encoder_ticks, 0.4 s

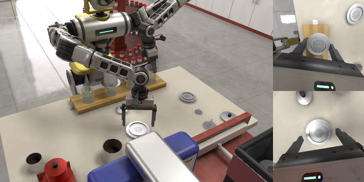R joints 102 10 -116 70 -82 72 -92, 558 -66 46, 18 -10 -98, -50 -87 0, 110. L joints 139 35 -128 137 -70 72 -21, 289 174 118, 5 20 -98, 97 -26 0, 74. Torso joints 322. Base. Camera 1175 -475 737, -69 44 -58, 51 86 4
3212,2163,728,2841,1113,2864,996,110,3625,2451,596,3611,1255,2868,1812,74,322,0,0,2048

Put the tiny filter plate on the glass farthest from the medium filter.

3189,2158,720,2833,1100,2846,1000,110,3605,2441,585,3616,1228,2851,1832,64,322,0,0,2048
